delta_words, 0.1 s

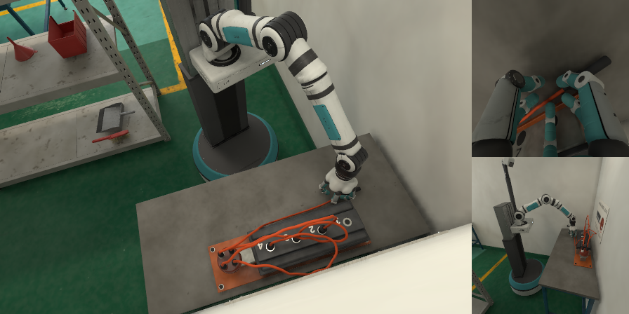R 295 1002 332, 3 99 -11, 23 -11 -97, 40, tips 0 -28 146, 27 -8 146, 16 22 147, -16 22 147, -27 -9 147. Base. Camera 1828, -8 89 45, 100 9 0

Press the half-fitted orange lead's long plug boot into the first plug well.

R down 7 near 1 tipaway 0 close 3t500502500i498500499m498497499r502498499l503502499 B500500500
